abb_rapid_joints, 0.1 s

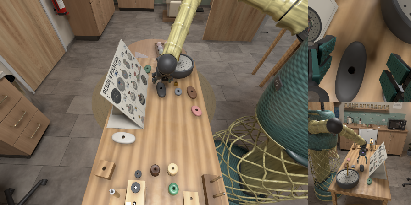R joints 106 24 54 114 78 88 156, 664 -123 890, 21 -50 -84, -92 -39 1, 80. Torso joints 680. Base. Camera 504 504 1458, 20 -60 -78, -95 -33 1
MoveAbsJ [105.8,24.2,54.1,114.4,77.5,87.8,156.0], vmax, fine, tool0;
g_MoveTo 80.4;
Set_torso [679.8];
Set_base [0.0,0.0,0.0];

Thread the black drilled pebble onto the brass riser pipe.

MoveAbsJ [105.1,24.3,54.0,114.2,76.7,87.5,156.0], vmax, fine, tool0;
g_MoveTo 79.9;
